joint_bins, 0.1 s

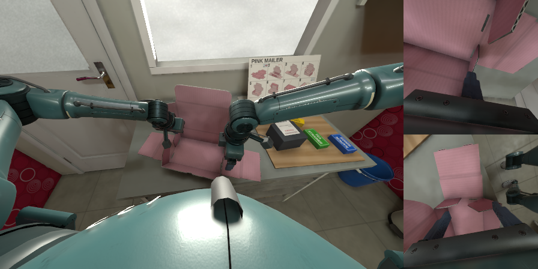R joints 103 22 -115 117 83 -67 4, 385 -52 123, 16 1 -99, -99 -1 -16, 96. L joints 89 46 -110 112 52 -62 79, 502 181 87, 47 -1 -88, 2 100 0, 0. Torso joints 428. Base. Head 7 49. Camera 104 9 534, 66 9 -75, 13 -99 0

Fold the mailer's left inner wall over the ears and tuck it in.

127 123 129 131 126 126 145 222 127 128 128 127 128 129 128 0 128 128 128 128 128 128
